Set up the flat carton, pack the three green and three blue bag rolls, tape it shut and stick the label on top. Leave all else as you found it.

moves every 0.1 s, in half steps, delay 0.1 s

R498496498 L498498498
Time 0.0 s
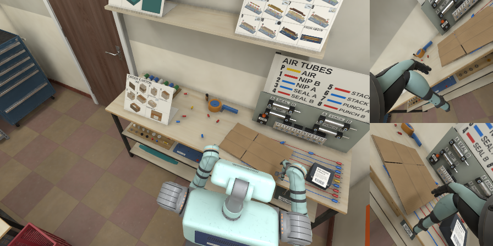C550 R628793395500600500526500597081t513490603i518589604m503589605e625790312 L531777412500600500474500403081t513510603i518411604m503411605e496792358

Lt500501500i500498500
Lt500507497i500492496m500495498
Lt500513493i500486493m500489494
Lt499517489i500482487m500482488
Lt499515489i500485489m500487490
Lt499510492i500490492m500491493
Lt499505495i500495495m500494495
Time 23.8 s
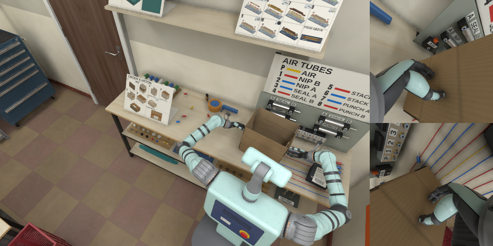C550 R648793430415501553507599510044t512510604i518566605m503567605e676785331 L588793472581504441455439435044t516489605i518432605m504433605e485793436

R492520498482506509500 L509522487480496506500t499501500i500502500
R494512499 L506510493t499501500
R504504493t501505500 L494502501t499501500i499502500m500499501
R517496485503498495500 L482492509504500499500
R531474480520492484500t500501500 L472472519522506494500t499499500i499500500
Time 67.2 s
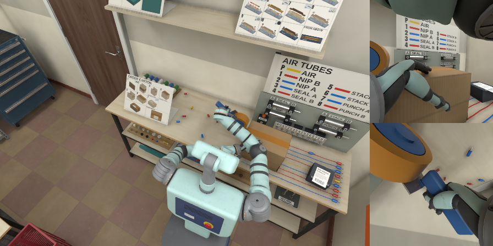C550 R560759496552497585469592523000t538558581i517530581m506523567e589756403 L598787428585548479455547424081t513510603i518412605m503411605e482800436

R539470479508500520500 Lm492524500
R539468479508500520500
R539470479510498520500
R541472478510498522500 Lm491523500
R543472478510500522500
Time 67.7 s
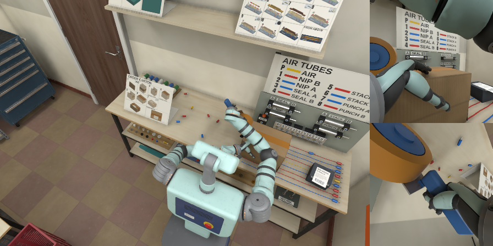C550 R569751491552499585447578533000t538558582i517530581m506524568e602759399 L597787428585548479455547424081t513510603i518412605m503412605e482800436

R539472481509500518500
R511472496504498509500 Lm491522500
R479468512
R458456524495498495500 Lm491522500
R449444528494498491500 Lm492522500
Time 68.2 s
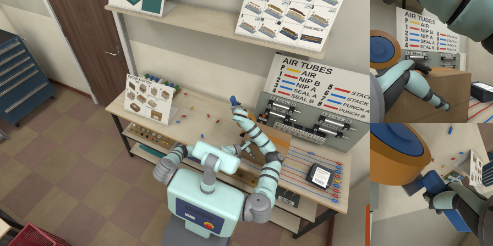C550 R573744489552501585435566539000t538557582i516531581m505525568e606759397 L598787428585548480456547423081t513510603i518412605m503411605e481800436

R443432529492500488500
R445430529492500488500
R464454517 Lm492522500
R487482503496500497500
hold
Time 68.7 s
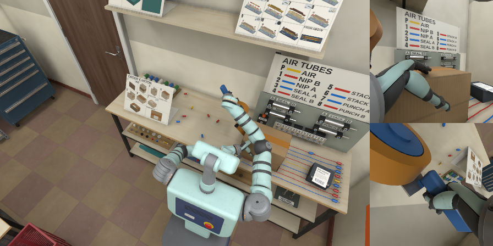C550 R559729497552501585441572536000t538557582i516531581m505525568e590743403 L598787428585548480456547423081t513510603i518412605m503411605e482800436

R502498498 Lm492522500
R502494498 L502512502
R502470498 L501488504m492521500e507482514
R502444498 L496460501491498506500e510470522
R506436493500500500500 L465446481m494516499e494478519
